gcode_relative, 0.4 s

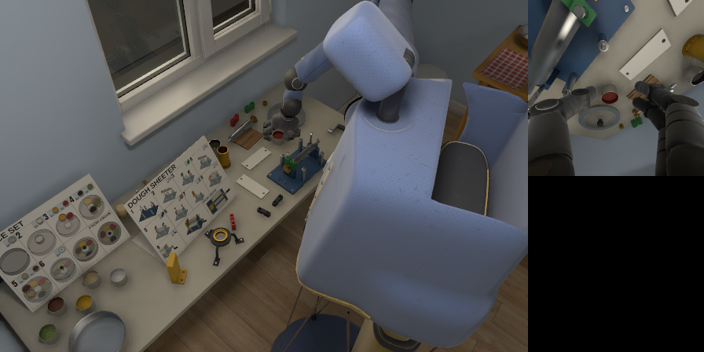R 472 -625 137, 25 -23 -94, 93 33 17, 61, tips 0 -43 176, 15 41 178, -15 41 178. Base. Camera 46 692 1523, 23 -60 -77, -93 -35 0

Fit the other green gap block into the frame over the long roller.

G91 G1 X65.0 Y-68.1 Z-5.6 A-3.8 B2.3 C12.2 S61.1
